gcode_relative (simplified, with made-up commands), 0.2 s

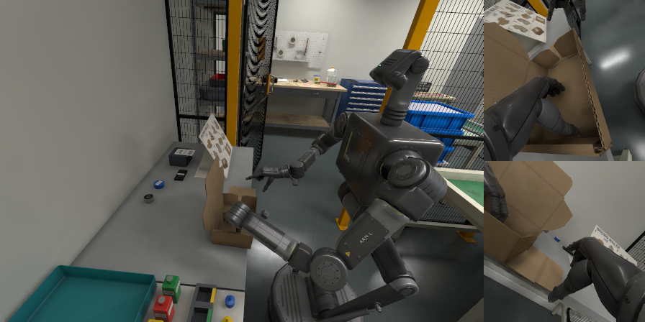R 401 -199 870, 62 4 -79, 78 6 62, 72, tips 15 -12 123, 15 105 124, 7 44 74, -10 40 66, -21 39 60. L 481 69 816, 2 -1 -100, -22 98 -2, 88, tips 15 4 125, 21 -98 125, 4 -98 125, -12 -99 121, -28 -98 105. Base. Camera 451 715 1523, 3 -87 -49, -100 -6 5

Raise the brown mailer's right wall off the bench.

T1 G91 G1 X1.2 Y-7.6 Z-25.0 A0.4 B-3.7 C-1.3 S71.6
T2 G91 G1 X0.0 Y0.0 Z0.0 A0.0 B0.0 C0.0 S90.6
T2 M100 (thumb) 0.1 1.1 0.6
